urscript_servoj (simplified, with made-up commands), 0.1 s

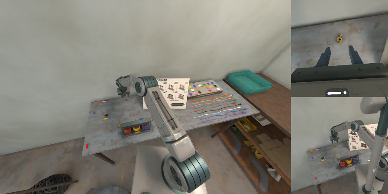R joints -30 65 16 62 -26 47 37, 621 422 88, 18 5 -98, 27 -96 0, 48. Torso joints 602. Base. Head 6 49. Camera 2 158 810, 66 7 -75, 10 -99 0
servoj([-0.5280, 1.1377, 0.2873, 1.0814, -0.4586, 0.8129, 0.6528])
rq_move(144)
set_torso([0.602])
set_base([0.000, 0.000, 0.0000])
set_head([0.1008, 0.8501])

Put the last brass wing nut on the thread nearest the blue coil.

servoj([-0.5293, 1.1996, 0.2842, 0.9696, -0.4535, 0.8389, 0.6352])
set_base([0.000, 0.000, 0.0001])
set_head([0.1035, 0.8507])
